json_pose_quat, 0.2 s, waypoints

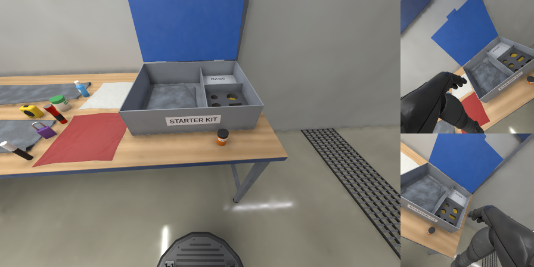R 415 -136 478, 0 0 -100, 100 0 0, 96, tips 15 -12 123, 21 106 124, 4 106 125, -13 107 122, -28 104 102. L 394 188 535, 0 0 -100, -100 0 0, 96, tips 15 12 123, 21 -106 124, 4 -106 125, -13 -107 122, -28 -104 102. Base. Head 0 38. Camera 169 0 447, 66 0 -75, 0 -100 0
{"right": {"position": [0.415, -0.136, 0.478], "rotation": [0.001, -0.707, -0.707, 0.000], "gripper": 0.096, "thumb": [0.015, -0.012, 0.123], "index": [0.021, 0.106, 0.124], "middle": [0.004, 0.106, 0.125], "ring": [-0.013, 0.107, 0.122], "little": [-0.028, 0.104, 0.102]}, "left": {"position": [0.394, 0.188, 0.535], "rotation": [0.001, 0.708, -0.707, 0.000], "gripper": 0.096, "thumb": [0.015, 0.012, 0.123], "index": [0.021, -0.106, 0.124], "middle": [0.004, -0.106, 0.125], "ring": [-0.013, -0.107, 0.122], "little": [-0.028, -0.104, 0.102]}, "base": [0.000, 0.000, 0.000], "head": [0.001, 0.665]}

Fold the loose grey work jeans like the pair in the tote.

{"base": [0.053, 0.019, 0.021], "head": [0.003, 0.664]}
